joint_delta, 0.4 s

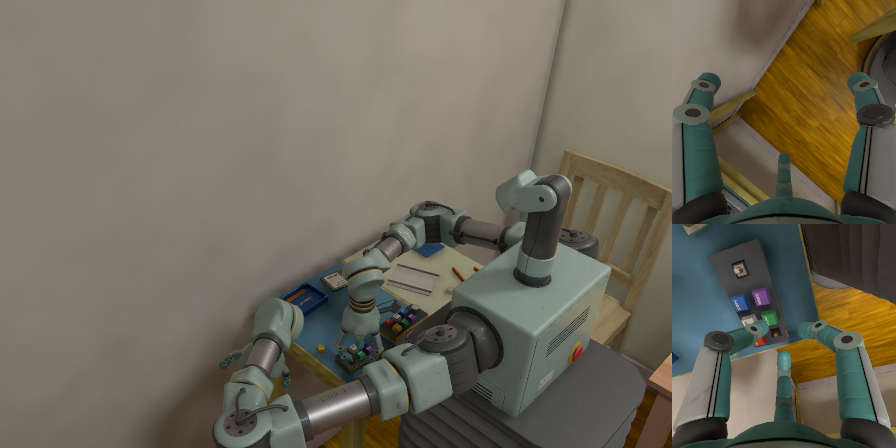R joints 78 1 -90 105 -139 114 118, 366 89 61, 1 -1 -100, -63 78 -1, 38, tips 0 -29 149, 22 13 146, -23 13 146. L joints 70 73 -74 131 -149 107 -87, 420 370 103, 29 12 -95, -32 -92 -21, 142, tips 0 82 147, 71 -41 147, -71 -41 147. Torso joints 344. Base. Camera -405 955 1211, 58 -59 -56, -70 -72 2

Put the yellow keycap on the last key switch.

R488505540386459467563499t500503497i500500500m500501500 L499501500501500499501500 B500500500
